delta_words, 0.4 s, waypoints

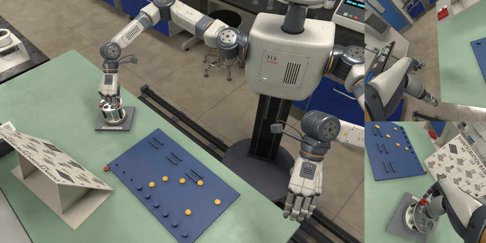R -332 883 922, -1 100 -1, -12 -1 -99, 11, tips 16 28 124, 15 64 125, 7 45 70, -10 41 62, -22 41 56. L 265 778 407, 0 100 0, 36 0 93, 96, tips 15 12 123, 21 -106 124, 4 -106 125, -13 -107 122, -28 -104 102. Base. Camera 1008, -4 74 67, 100 6 0

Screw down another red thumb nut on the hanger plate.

R right 0 close 11t486509500i513492500m500500500l500500500 L right 0 B500500500
